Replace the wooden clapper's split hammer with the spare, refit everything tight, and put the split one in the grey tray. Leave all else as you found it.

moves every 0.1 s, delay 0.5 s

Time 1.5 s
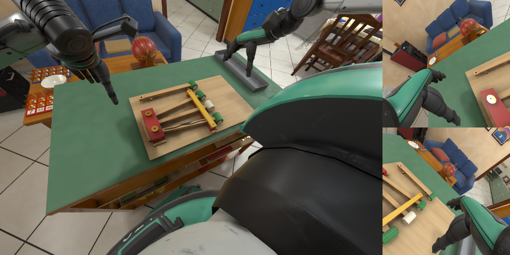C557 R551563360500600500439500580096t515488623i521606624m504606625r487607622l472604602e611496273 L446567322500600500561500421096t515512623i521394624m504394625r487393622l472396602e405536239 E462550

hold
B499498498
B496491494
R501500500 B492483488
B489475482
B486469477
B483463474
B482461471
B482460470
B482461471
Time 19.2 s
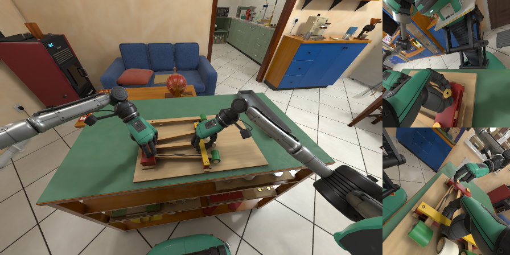C546 R517608325495600499401495486018t515531624i523564625m507564625r490543556l478542551e597578272 L462605316503600496421505562018t516470624i524438625m506436626r490459557l479459552e400548267 E492537

L500499499500449499500t501485496m499509497
L500499499501455499500t501483495i498506498m499509496
L500500499501459500500
L500500499500460500500t501484495
L500500499500461500500
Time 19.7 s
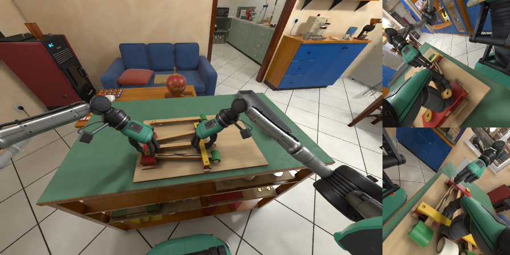C546 R517608325495600499401495486018t515531624i523564625m507564625r490543556l478542551e597578272 L462605316503600499400503495018t516470624i524438625m507436626r490457556l478459551e387546252 E492537

L500500499500460500500
L501500499500457500500
L501500499500454500500
L500500500500450500500
L500500500500445501500
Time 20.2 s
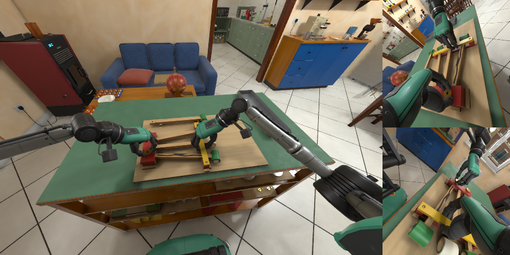C546 R517608325495600499401495486018t515531624i523564625m507564625r490543556l478542551e597578272 L462605315503600502431503427018t515469624i523437625m506436625r490457556l478459551e381543243 E492537

L500500500499441501500e536519545
L500500500499440501500
L499500500499444502500e545518540
L500500499499449502500e540499538
L501500499498452501500e536467539
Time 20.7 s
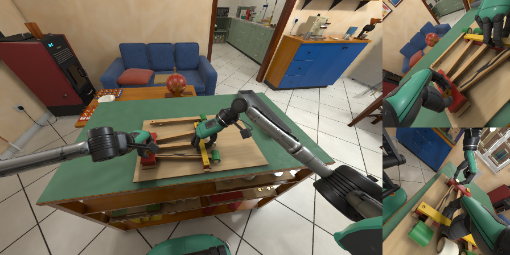C546 R517608325495600499401495486018t515531624i523564625m507564625r490543556l478542551e597578272 L463605316501600503521503402018t515469624i523437625m506435625r490457556l478459551e387550251 E492537

L500500500498449501500e536449537
L499499500499446501500e536455529
L499499500499454501500e528473518
L499499500499467501500e518487509
L499499499500482500500
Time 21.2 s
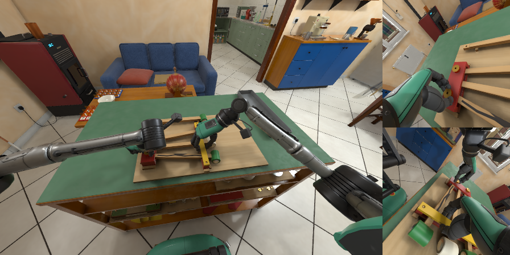C546 R517608325495600499401495486018t515531624i523564625m507564625r490543556l478542551e597578272 L463605316498600502588503453018t516469624i523437625m506435625r490457556l478459551e407550272 E492537

hold
L500499499
hold
Lt499488497i500505499m500507498
Lt500496499i500502500m500503499e501496501
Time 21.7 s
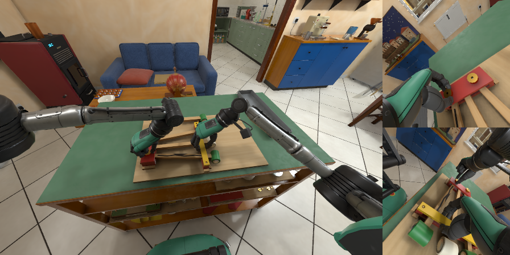C546 R517608325495600499401495486018t515532624i523564625m507564625r490543556l478542551e597578272 L462605316496600499598504521018t516470624i523437625m506436625r490457556l478459551e420537281 E492537

L500499500500502500500t500501500i500499500m500499500e501491501
L501498500500510500500t500501500e500482500
Rt500511497i500494498m499496499 L501497500500521500500t500501500i500498500m500498500e496478498
L500495499500537500500t500502500i500497500m500498500
L500496499500550500500t500506500i500494500m500495500r500501501l500501501e478478488
L500497499500557500500t499508500i500493500m500494500r500501502l501502503e470478482
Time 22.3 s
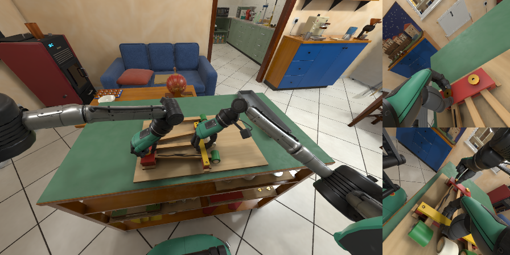C546 R517608325495600499401495486018t515532624i523564625m507564625r490543556l478542551e597578272 L462605316496600499598504518021t516471625i524436625m506435626r490457556l478459551e420536281 E492537

L500499499500558500500t499506500r500502506l500502505
L500499498500558499500t500502500r500501504e459486469
L500499499500558499500r500501507l500500502
L500499499501558499500l500499503e457494457
L500500499501558499500r500501503e459505454
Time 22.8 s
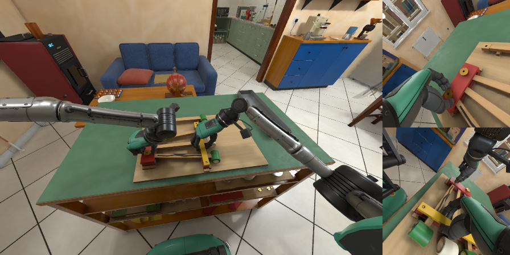C546 R517608325495600499401495486018t515532624i524564625m506565625r490543556l478542551e597578272 L462603316496600502587504451032t516477625i524430625m506429626r490458557l478460552e412524277 E492537

L499499499501555499500r500500501l501500502
L498500499500551499500l501500501
L499499501500542499500
L499499502501532499500l500501501e501483494
L499499502501525499500
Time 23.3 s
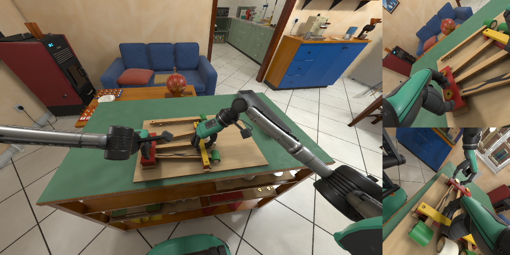C545 R517608325495600499401495486018t515532624i524564625m506565625r490543556l478542551e597578272 L463604315500600503490503401037t515479625i524428625m506427626r490460565l478460558e391521258 E492537

L499499502500522499500e505490503
L499498503500522499500e498506500
Re500500499 L499500502500525500500e492527498
L499501500500529500500e491541499
L498500500500531500500e494539500
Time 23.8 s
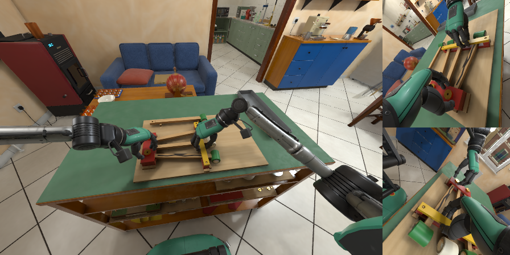C546 R517607325495600499401495486018t514532624i524564625m506565625r490543556l478542551e597578272 L463603315502600502432503427037t515479625i524428625m506427626r490460566l479461559e387514249 E492537

L499500500500533500500e501535507
L499500500500541500500
L500501501500552500500
L500500502500558500500
L501500501500559500500
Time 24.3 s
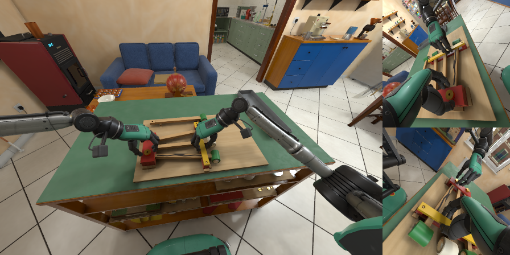C546 R517608325495600499401495486018t514532624i524564625m506565625r490543556l478542551e597578272 L462603315503600500407503463037t515479625i524428625m506427626r490460566l479461559e385528250 E492537

L501501501500558500500e542503540
L501502501500557501500
L500503501500547502500e539495528
Rt502510497 L500503501500535502500
L499501501501520502500
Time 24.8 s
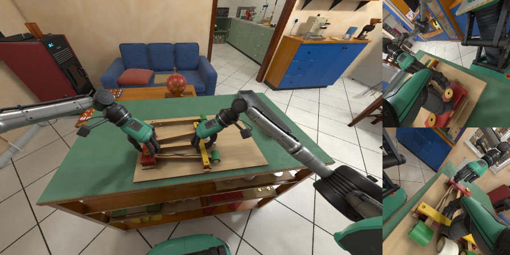C546 R517608325495600499401495486018t514532624i524564625m506565625r490543556l478542551e597578272 L462603316504600497419505559037t515479625i524428625m506427626r490460566l479461559e396538265 E492537

L500501500500507501500
hold
hold
L499500500t500497500i500503500m500503500
L499500499t500491500i500508500m500509500
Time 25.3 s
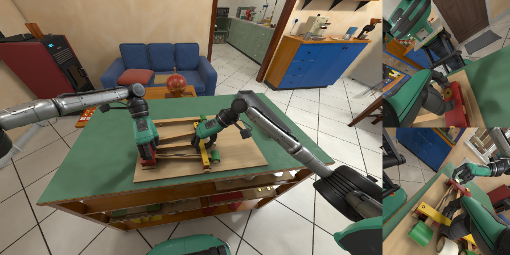C545 R517608325495600499401495486018t515532624i524564625m506565625r490543556l478542551e597578272 L462605316501600495470505595037t515479625i524428625m506427626r490460566l479461559e412538278 E492537

Lt499494500m500506500
Lt499495500i500506500m500506500
L500500500500497500500t500499499i500501499m500502499
L500500500500492500500t501494498i499502499m500504498
L500500500500482500500t501489496i499504498m500506497r500500497l501499498e487498493
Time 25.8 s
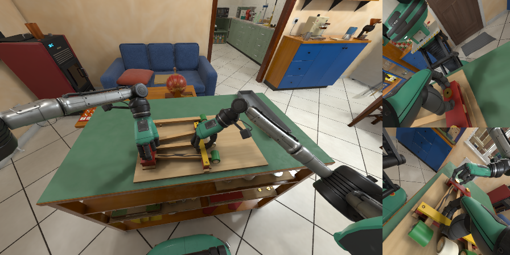C545 R517608325495600499401495486018t515532624i524564625m506565625r490543556l478542551e597578272 L462605316501600495470505595030t516476625i524431626m506431626r490460566l479461559e413538278 E492537

L500499500500471500500t501485496i499507498m500508497
L499499500500458500500t501487496r500500497l501500497
L499499499501449500500r500500497l500500498e461497469
L500499499501445500500l500500498
L500499499500443499500t501488497r500500497l500500498e462492460
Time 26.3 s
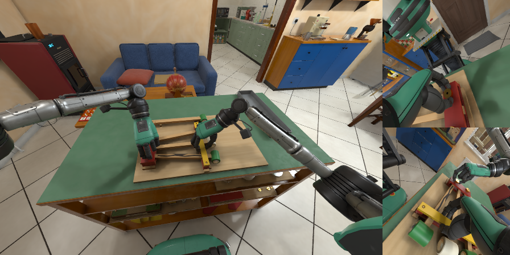C546 R517608325495600499401495486018t515532624i524564625m506565625r490543556l478542551e597578272 L462605316501600495453505588019t515470623i523436625m506435625r490460564l479461558e410537276 E492537

L500499499500443499500r500500497l500499498
L500499499501445500500e473486462
L500499500501454500500r500499497l500499498e484482474
Rt500511497 L500499500501464499500
L501499500501469499500
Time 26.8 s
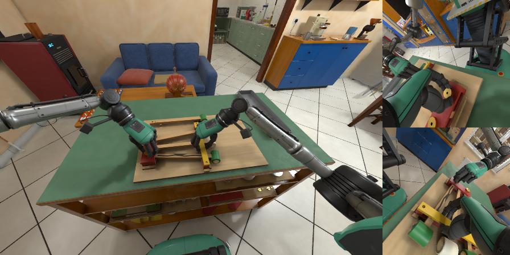C546 R517608325495600499401495486018t515532624i524564625m506565625r490543556l478542551e597578272 L462605315503600497403503524019t515470624i524437624m506435625r490460560l479461555e392536261 E492537

L501499499500470500500r499499499l500499499
L501499499500469500500e497495494
L501500499500468500500
L501499499500468500500i499505499r500498499l500500499
L500500499499463500500
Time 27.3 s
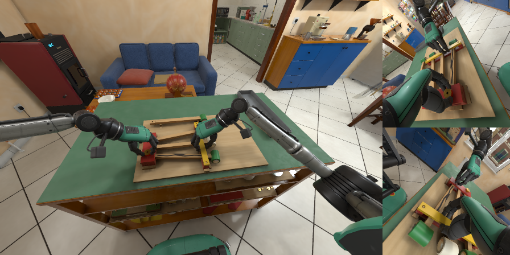C546 R517608325495600499401495486018t515532624i524564625m506565625r490543556l478542551e597578272 L462605315503600501415503448019t515470624i524437625m506435625r491459557l478459552e383528248 E492537

L500500500500456500500
L501499500500450501500e517509529
L501499501500446501500
L500500501500443501500e536508546
L500500501500442501500
